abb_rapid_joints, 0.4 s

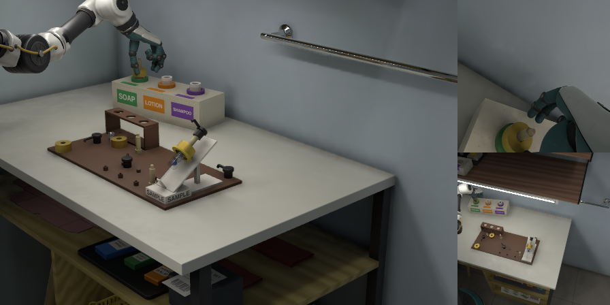R joints 62 14 50 -9 -75 27, 689 -422 922, 0 0 -100, 81 -59 0, 45, tips 11 17 124, 24 76 125, 6 77 125, -10 40 66, -21 39 59. Torso joints 298. Base. Camera -1284 -1288 1469, 89 28 -35, 30 -95 0
MoveAbsJ [61.6,13.6,49.9,-8.9,-74.7,26.6], vmax, fine, tool0;
g_MoveTo 44.7;
Set_thumb [10.9,16.7,124.0];
Set_index [23.8,76.2,124.9];
Set_middle [6.5,76.6,124.9];
Set_ring [-10.2,40.5,65.6];
Set_little [-21.2,38.6,59.4];
Set_torso [297.8];
Set_base [0.0,0.0,0.0];

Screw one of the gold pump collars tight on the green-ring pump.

MoveAbsJ [61.1,12.7,50.8,-9.5,-75.1,26.7], vmax, fine, tool0;
g_MoveTo 43.3;
Set_thumb [18.5,18.6,124.0];
Set_index [23.8,75.5,124.9];
Set_middle [6.5,76.7,124.9];
Set_ring [-10.3,40.2,65.2];
Set_little [-20.8,38.7,59.5];
Set_base [0.1,0.0,0.0];
